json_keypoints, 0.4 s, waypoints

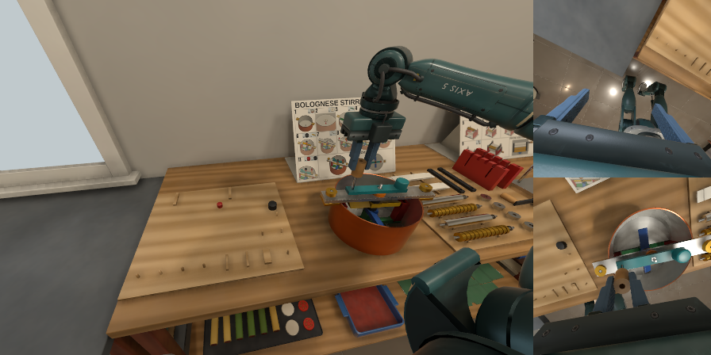R 400 -410 215, -1 0 -100, -34 -94 0, 24. L 291 248 310, 0 0 -100, 0 -100 0, 110. Base. Head -24 36. Camera 109 -36 479, 74 -33 -59, -41 -91 0
{"right": {"points": [400.5, -410.5, 335.3, 407.0, -389.4, 215.3, 392.0, -430.9, 215.3]}, "left": {"points": [290.7, 248.2, 430.4, 290.7, 183.2, 310.4, 290.7, 313.2, 310.4]}, "base": [0.0, 0.0, 0.000], "head": [-0.419, 0.630]}

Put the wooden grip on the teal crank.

{"right": {"points": [400.4, -410.4, 323.9, 405.3, -394.0, 203.9, 393.7, -426.1, 203.9]}, "left": {"points": [290.7, 248.3, 430.4, 290.6, 183.3, 310.4, 290.7, 313.3, 310.3]}, "head": [-0.421, 0.630]}
